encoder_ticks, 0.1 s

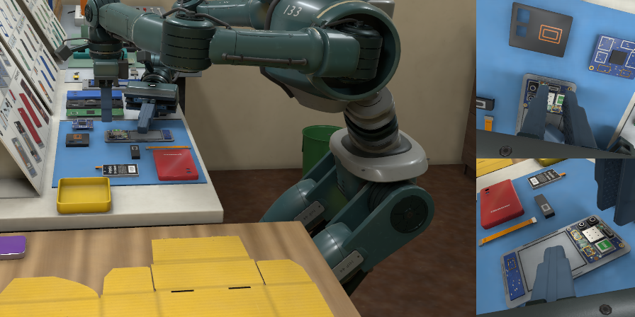R joints 79 51 -102 122 -108 13 0, 409 -6 18, 26 86 -43, 96 -28 1, 0. L joints 94 12 -91 81 -85 91 -112, 484 3 49, 0 0 -100, -1 -100 0, 17. Torso joints 255. Base. Camera 507 1454 487, -19 -92 -34, -98 19 5
2944,2631,892,3436,821,2191,2051,0,3123,2186,1015,2964,1076,3082,772,17,255,0,0,2048

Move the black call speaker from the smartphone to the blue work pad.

2942,2623,883,3426,822,2207,2051,0,3119,2187,1012,2961,1073,3079,769,17,254,0,0,2048
